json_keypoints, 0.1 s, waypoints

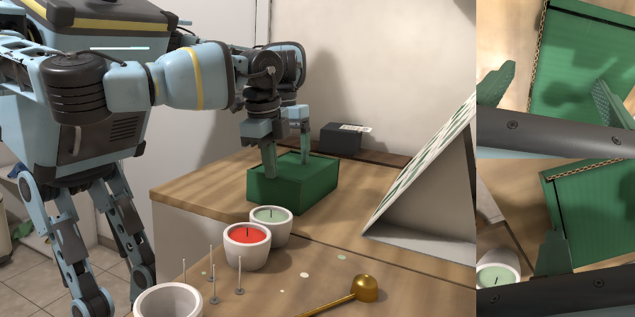R 568 28 934, 8 15 -98, 0 99 15, 0. L 532 150 928, 11 -1 -99, 99 -1 11, 95. Base. Camera 926 -591 1185, -55 78 -30, 81 58 1
{"right": {"points": [558.0, 9.5, 1052.2, 568.1, 18.1, 932.6, 568.0, 37.8, 935.6]}, "left": {"points": [519.1, 150.4, 1047.5, 589.1, 149.3, 934.4, 475.1, 150.3, 921.9]}, "base": [0.0, 0.0, 0.000]}

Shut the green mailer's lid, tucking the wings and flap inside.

{"right": {"points": [527.8, 1.3, 1072.4, 537.9, 8.5, 952.6, 537.9, 28.6, 955.6]}, "left": {"points": [525.3, 150.1, 1078.0, 588.8, 149.1, 961.4, 475.4, 150.5, 955.0]}, "base": [-0.2, -0.2, 0.000]}
